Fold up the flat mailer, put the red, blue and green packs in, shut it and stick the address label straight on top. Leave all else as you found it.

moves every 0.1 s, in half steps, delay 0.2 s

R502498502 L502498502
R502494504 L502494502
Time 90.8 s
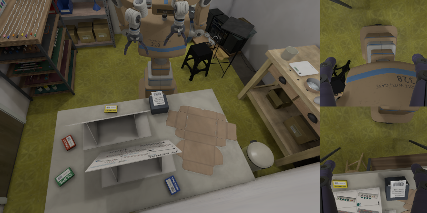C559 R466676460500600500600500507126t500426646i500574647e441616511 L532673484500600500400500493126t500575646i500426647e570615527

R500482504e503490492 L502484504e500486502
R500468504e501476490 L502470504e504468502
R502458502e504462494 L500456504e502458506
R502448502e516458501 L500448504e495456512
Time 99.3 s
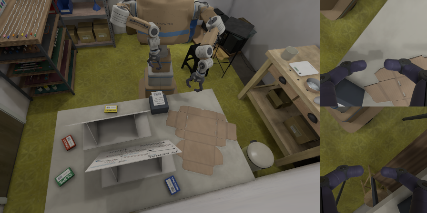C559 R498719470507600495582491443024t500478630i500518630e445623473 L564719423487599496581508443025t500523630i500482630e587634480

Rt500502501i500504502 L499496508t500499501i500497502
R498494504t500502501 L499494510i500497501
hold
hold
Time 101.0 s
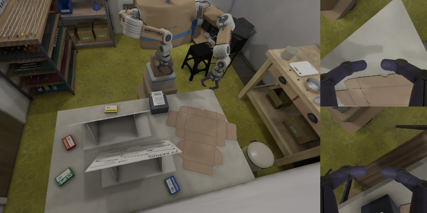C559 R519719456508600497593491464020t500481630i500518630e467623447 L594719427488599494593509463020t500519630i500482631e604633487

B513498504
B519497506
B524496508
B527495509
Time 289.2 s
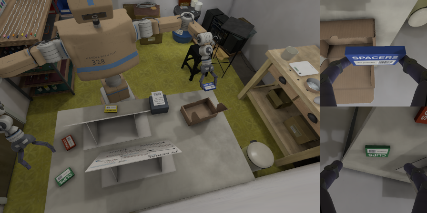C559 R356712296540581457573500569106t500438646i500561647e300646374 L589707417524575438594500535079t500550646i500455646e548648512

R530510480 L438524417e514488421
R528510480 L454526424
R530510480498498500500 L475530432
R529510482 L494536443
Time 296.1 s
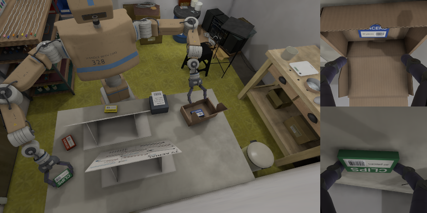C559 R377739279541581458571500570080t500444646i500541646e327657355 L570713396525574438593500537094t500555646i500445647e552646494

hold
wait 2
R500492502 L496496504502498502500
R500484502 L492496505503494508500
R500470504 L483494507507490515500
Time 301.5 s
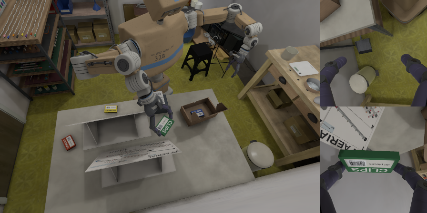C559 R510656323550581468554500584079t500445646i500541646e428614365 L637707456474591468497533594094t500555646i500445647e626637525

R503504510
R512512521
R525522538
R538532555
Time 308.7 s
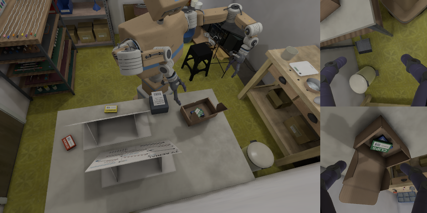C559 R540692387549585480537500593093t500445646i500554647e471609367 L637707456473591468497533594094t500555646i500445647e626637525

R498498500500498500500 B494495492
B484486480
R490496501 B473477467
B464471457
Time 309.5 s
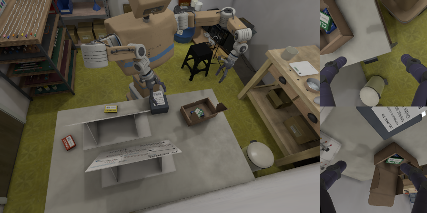C559 R502692386546585473550500586093t500445646i500554647e436609375 L608707440469591472512533594094t500555646i500445647e612636512

B478481473
B489490486
B497493494
B499485492
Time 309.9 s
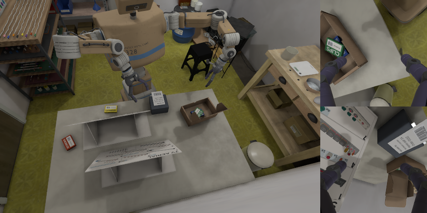C559 R476692388543585469559500581093t500445646i500554647e405609387 L588707431467591476522533592094t500555646i500445647e596637500

B498473485
B497462479
B496451473
B494443469
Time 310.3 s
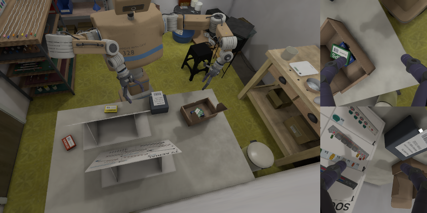C559 R464692384541585467563500578093t500445646i500554647e390609385 L577707421465591477525533591094t500555646i500445647e587636490

B493438466
B493438466
B494439466
B494443468
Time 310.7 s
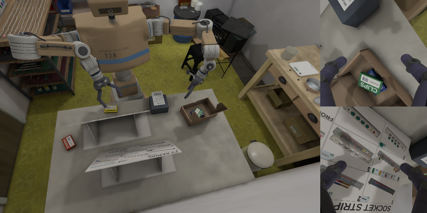C559 R428692375538585463570500571093t500445646i500554647e357609383 L544707401463591481534533588094t500555646i500445647e562637469

R500498502 B494449471
B495457476
B497468482
B498481489
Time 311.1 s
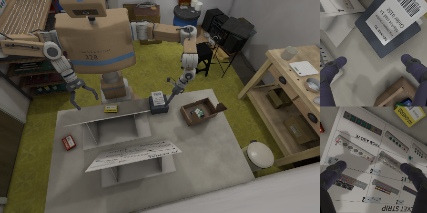C559 R397692370535585460576500565093t500445646i500554647e327609385 L515707386462591484542533585094t500555646i500445647e539637452

hold
hold
hold
hold
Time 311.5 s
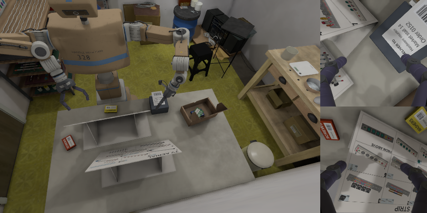C559 R390692369534585459577500563093t500445646i500554647e321609386 L509707383461591485544533584094t500555646i500445647e534637448

hold
R482502495t500505500i500495500
R469506486
R446512472i500495500
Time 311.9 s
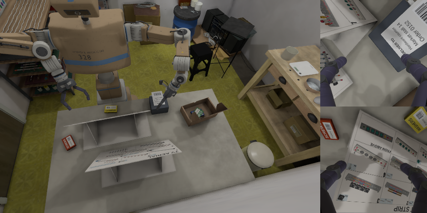C559 R390693369534585459577500563091t500446646i500554647e319609386 L509707383461591485544533584094t500555646i500445647e534637448

R425518460t500502500i500495500
R414524451i500495500
R414528447t500502500
R428532444t500503500e428552520
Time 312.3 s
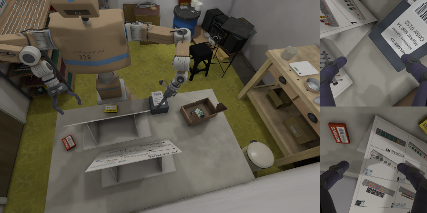C559 R375697360534585459577500564081t500450646i500547647e301619387 L509707383461591485544533584094t500555646i500445647e534637448

R447540440t500504500
R469546437i500493500
R485552437i500499500
R493550441t500503500i500493500
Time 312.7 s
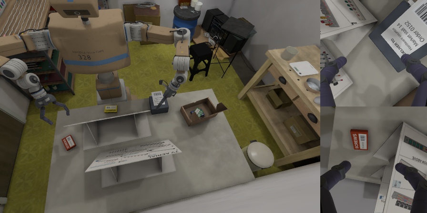C559 R364705349534585460577499564075t500453646i500545647e290628390 L509707383461591485544533584094t500555646i500445647e534637448

R494544447t500500501i500503500
R497530464t500499500
R500518478t500499500
R501508490
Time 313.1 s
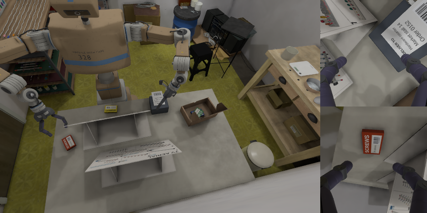C559 R362716335534585460577500564072t500455646i500543647e291637386 L509707383461591485544533584094t500555646i500445647e534637448

hold
hold
hold
hold
R500504500
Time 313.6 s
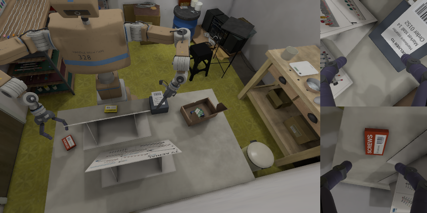C559 R362717334534585459577500564074t500455646i500545647e292638385 L509707383461591485544533584094t500555646i500445647e534637448

R502514498
R506526496
R511536493500502500500e523512484
R511544491
R511546491500504500500
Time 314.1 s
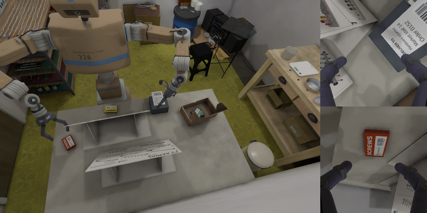C559 R363722333534585459577500563074t500455646i500545647e295640383 L509707383461591485544533584094t500555646i500445647e534637448

R509540491
R509534493
R506526494
R504522496498500500500
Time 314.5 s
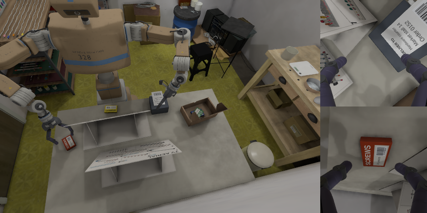C559 R366732330533585459579500562074t500455646i500545647e299645380 L509707383461591485544533584094t500555646i500445647e534637449

R502518496
R502514496
R502512498
R502508500
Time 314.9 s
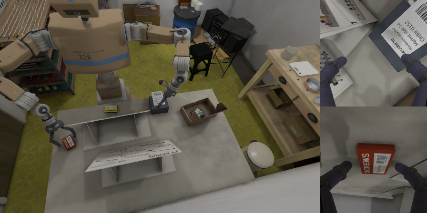C559 R367737329533585458579500562074t500455646i500545647e301648379 L509707383461591485544533584094t500555646i500445647e534637449

R500500500
hold
hold
Rt500505500i500495500
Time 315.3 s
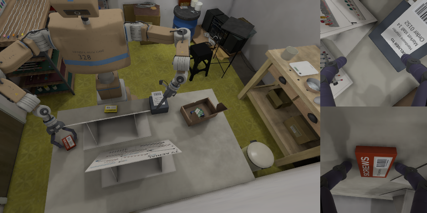C559 R367739328533585458579500562074t500455646i500545646e302649379 L509707383461591485544533584094t500555646i500445647e534637449

hold
Rt500505500
Rt500505500i500495500
Rt500505500i500495500
Rt500505500i500495500
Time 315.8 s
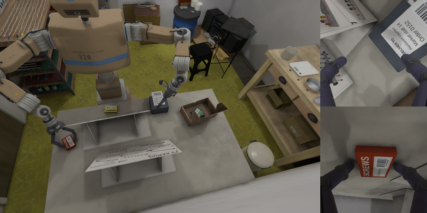C559 R367739328533585458579500562066t500459646i500542646e302649379 L509707383461591485544533584094t500555646i500445647e534637448

Rt500505500i500495500
Rt500505500i500495500
Rt500505500i500495500
Rt500505500i500495500
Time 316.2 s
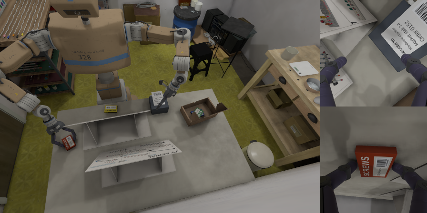C559 R367739328533585458579500562058t500464646i500539646e302649379 L509707383461591485544533584094t500555646i500445647e534637448

Rt500501500i500495500
Rt500503499
Rt500506499i500490499
Rt500510498i500486498
Rt500509498
Rt500509498i500485497
Rt500509498
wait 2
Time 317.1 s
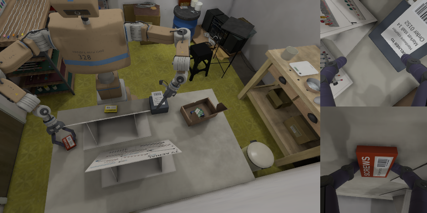C559 R367739328533585458579500562050t500469646i500535646e302649379 L509707383461591485544533584094t500555646i500445647e534637448

R498492502
R498484502
R498466506
R497450514
R492434531
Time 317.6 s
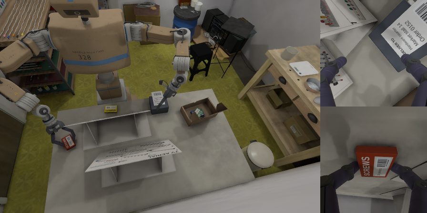C559 R367735328533585458579500562050t500469646i500535646e301648380 L509707383461591485544533584094t500555646i500445647e534637448

R486424547e475452518
R483416561
R481412569
R482412573
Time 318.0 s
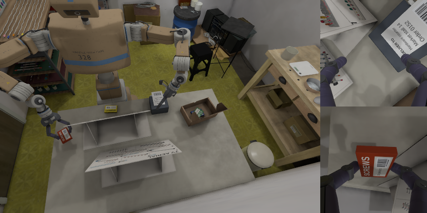C559 R365722336533585458579500562050t500469646i500535646e296641382 L509707383461591485544533584094t500555646i500445647e534637449

R492416574502502500500
R518428574502504500500
R543442570502506500500e555432490
R569456566502510502500
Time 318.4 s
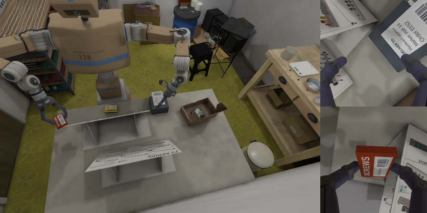C559 R364703353533584457580500560050t500469646i500535646e290628390 L509707383461591485544533584094t500555646i500445647e534637448

R585464565500512502500
R588472561500512500500
R578476554502510498500
R557480543502508498500
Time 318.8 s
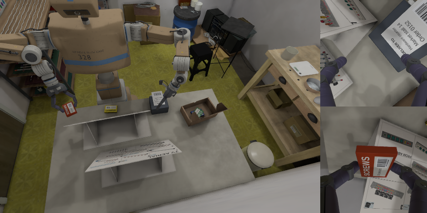C559 R381695366528585455584501554050t500469646i500535646e316611385 L509707383461591485544533584094t500555646i500445647e534637448

R532486527e553476514
R513494513500502498500
R502496504
hold
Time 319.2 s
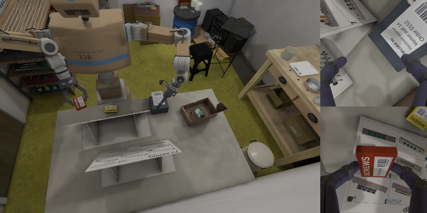C559 R390692372527585454586500550050t500469646i500535646e329605387 L509707383461591485544533584094t500555646i500445647e534637448

hold
hold
B500506501
B500517504
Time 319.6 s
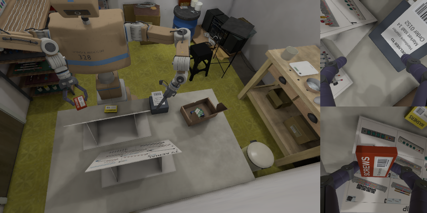C559 R390692372527585454587500550050t500469646i500535646e330604388 L509707383461591485544533584094t500555646i500445647e534637448

B501529507
R508496505500500502500 B501539510
B501548513
B501556514
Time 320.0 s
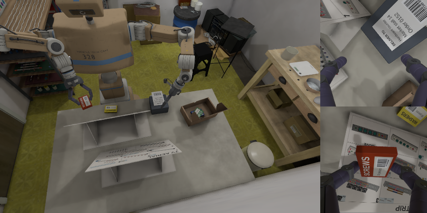C559 R402692374528585455586500552050t500469646i500535646e343604389 L522707388462591484542533585094t500555646i500445647e545637454

B501561515
R502498504 B501562516
B501563517
B501560516
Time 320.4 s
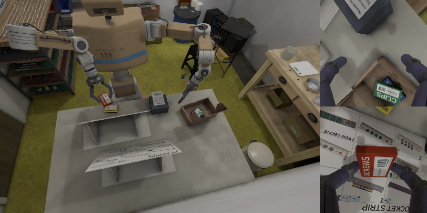C559 R432692381530585456583500556050t500469646i500535646e371604392 L551707399462591482538533586094t500555646i500445647e571637466

B501554514
B500547512
B500538510
B501528507
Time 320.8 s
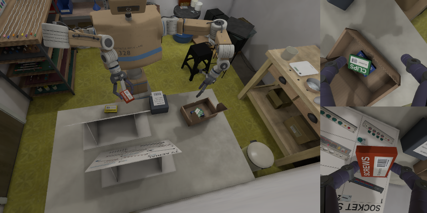C559 R458692387531585457581500559050t500469646i500535646e393604395 L575708410463591480534533588094t500555646i500445647e590637476

B501516504
B501507502
B503508503
B508518506
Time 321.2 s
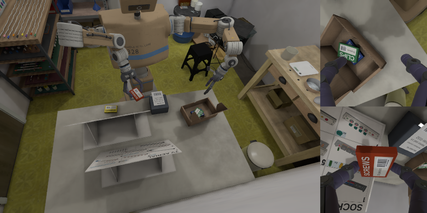C559 R469692390532585458580500560050t500469646i500535646e407605398 L586707416463591480533533589094t500555646i500445647e602636483

B513529509
B518539512
B521546515
B523554518
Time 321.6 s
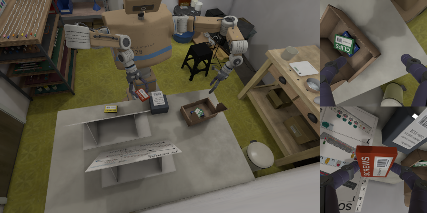C559 R481692390533585459578500562050t500469646i500535646e417605397 L597707418464591479531533589094t500555646i500445647e610637485

B525558519
B526560520
B525558519
B524555518
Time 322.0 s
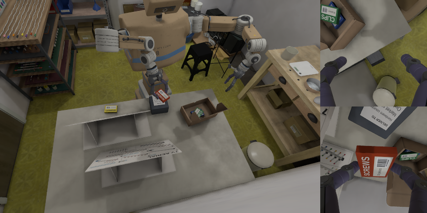C559 R517692390535585461574500567050t500469646i500535646e455604393 L631707425465591477525533591094t500555646i500445647e642637494

B522550517
B519544515
B516537512
B512526509
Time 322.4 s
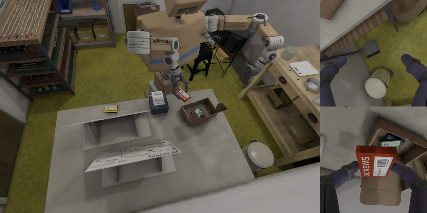C559 R546692391537585462571500571050t500469646i500535646e483604391 L658707432466591475521533592094t500555646i500445647e665637502

B507515505
hold
hold
hold
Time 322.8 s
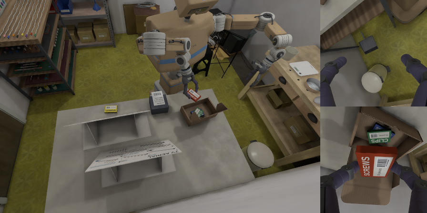C559 R556692392538585463570500572050t500469646i500535646e493604391 L668707435467591474519533592094t500555646i500445647e673636505

hold
hold
hold
hold
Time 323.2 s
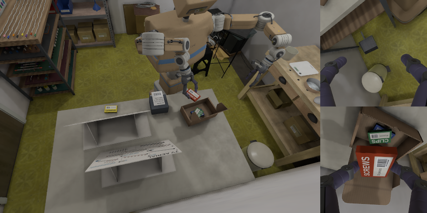C559 R556692392538585463570500572050t500469646i500535646e494604391 L667707435467591475519533592094t500555646i500445647e673637505

hold
R502508498 L488498495502498504500t500509500i500491500
R512520497 L479502488503496508500t500518500i500479499
R527538492 L464506477505492514500t500530492i500468491
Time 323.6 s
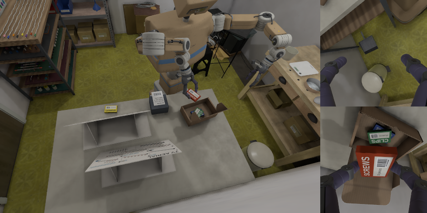C559 R556693392538585463570500572050t500469646i500535646e494605390 L667707435466591475518533593097t500557646i500444647e673637504

R537554487500498500500 L450508468506488521500t500525490i500473489
R541566483 L437510459508484527500t500518491
R544574481500498498500 L426514452510482531500t500508495
R540574481 L420514450509480533500
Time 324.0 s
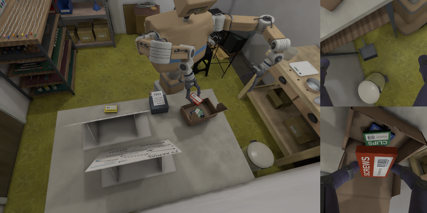C559 R564705389538585464569500572050t500469646i500535646e503615387 L657710428455586476505529595126t500588638i500412638e672640497

R533570483e531560488 L418514449511480535500t500501499
R525562484 L420514450511480535500
R519554485 L420516450509480535500
R511546489 L420516450509480535500
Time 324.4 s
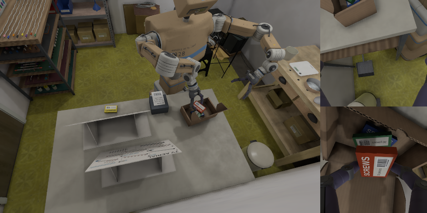C559 R572721385538585464569500573050t500469646i500535646e511629384 L639713416438574476485519597126t500591635i500410636e669649487

R506536494 L424514452509482533500
R502526496 L433514457508484529500
R498516500 L443510465506486523500
R498508502 L458506477503488516500
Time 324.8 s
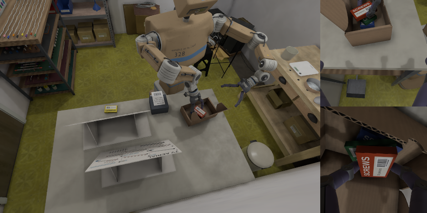C559 R574729383538585464569500573050t500469646i500535646e512635383 L624717406426561472470507595126t500591635i500410636e666657482

R498504502 L473504486501492510500
R498502502 L488500495502496506500
hold
hold
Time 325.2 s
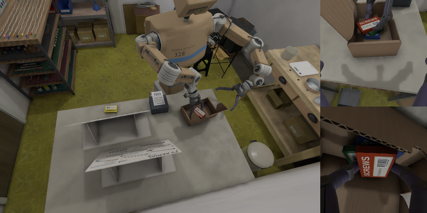C559 R575731383539585464569500573050t500469646i500535646e513638383 L617718401422554469463500593126t500591635i500410636e663665479

Rt500507499i500489499
Rt500502500i500496500
Rt500499500i500501500
Rt500497500i500503500
Rt500495500i500505500
Rt500489500i500508500 L496496502
Rt500488500i500508500
Rt500489500i500502500
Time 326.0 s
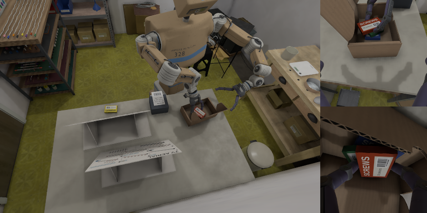C559 R575732383539585464569500573056t500466646i500539646e513638383 L617718401421553468462500593126t500591635i500410636e663665478

Rt500493500i500498500
Rt500498500
Rt500503500
Rt500504500
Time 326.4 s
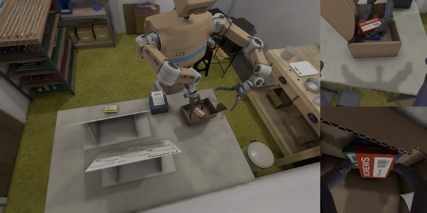C559 R575732383539585464569500573072t500454646i500542647e513638383 L617718401421553468462500593126t500591635i500410636e663665478

Rt500504500
R498496502t500501500
R496488502t500504500i500494500
R494478504500498500500t500501500i500499500
R489460507t500501500
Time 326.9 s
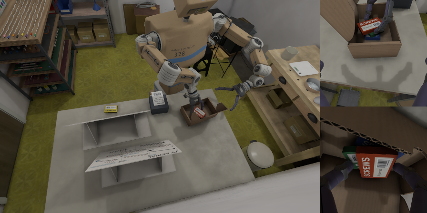C559 R575731383539585464569500573067t500458646i500541647e512638383 L617718401421553468462500593126t500591635i500410636e663665478

R485442511e488454505
R477430516502500498500e479442506 L496498502e498492494
R475418518504502496500 L494500502
R482410503510508495500 L486506499
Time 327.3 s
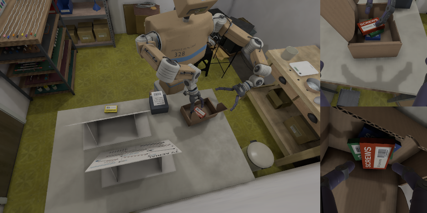C559 R572722384539585464568499573064t500459646i500540647e509628384 L617718401421553468463500593126t500591635i500410636e663664479

R495408484519514491500 L478514496
R509404465525518486500 L471522490
R520404451529522482500 L465526489
R528404444531522482500 L461530489
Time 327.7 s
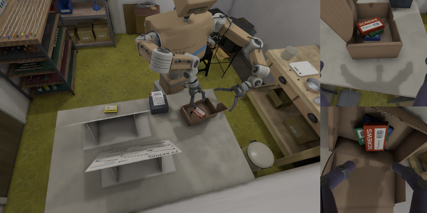C559 R570705384541586469572491569064t500459646i500540647e500619383 L614720400421553468463500593126t500591635i500410636e662665478

R533406440531522482500e470488502 L461532489
R535414439529522482500e490492503 L465530489
R541420435530522480500e510500501 L467530491
R545428431532522480500e528506502 L471528492
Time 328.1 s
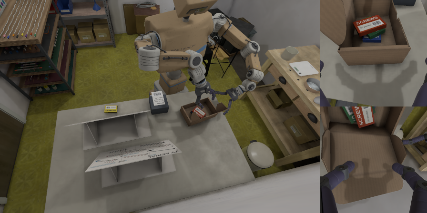C559 R577683371549585483580464549064t500459646i500540647e489615383 L606728397421553469463500593126t500591635i500410636e657672473

R548438429534522481500e544512503 L476528494
R541458435534522479500e548520500 L482524495
R535478443534520479500 L484520497
R528502448534518477500 L486514499
